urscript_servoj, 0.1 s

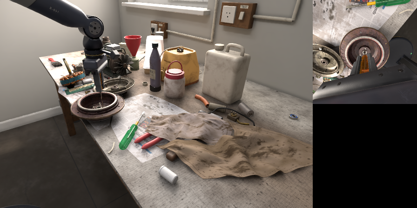R joints -1 50 72 0 58 -139, 587 10 131, 0 0 -100, -65 -76 0, 19. Torso joints 505. Base. Camera 356 -702 461, 50 71 -49, 82 -57 0
servoj([-0.0176, 0.8671, 1.2651, 0.0014, 1.0088, -2.4223])
rq_move(211)
set_torso([0.505])
set_base([0.000, 0.000, 0.0000])

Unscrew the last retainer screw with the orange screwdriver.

servoj([-0.0190, 0.8724, 1.2670, 0.0005, 1.0027, -2.8741])
rq_move(254)
set_base([0.000, 0.000, 0.0004])
